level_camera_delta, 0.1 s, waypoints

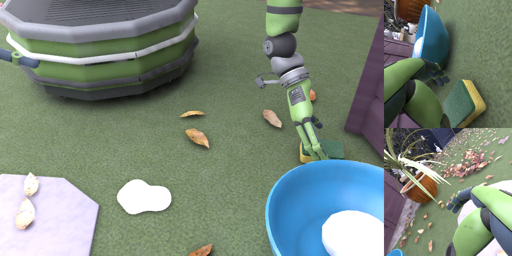R -312 252 449, 84 41 -35, -42 8 -90, 118, tips 15 -28 141, 23 110 144, 6 110 144. L 297 513 600, 59 80 -13, 22 0 97, 117, tips 15 25 142, 23 -107 144, 6 -107 144. Camera 559, -2 61 79, 100 3 0

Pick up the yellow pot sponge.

R500500500500500500500 L502513499500500500499t500500500i500500500m500500500
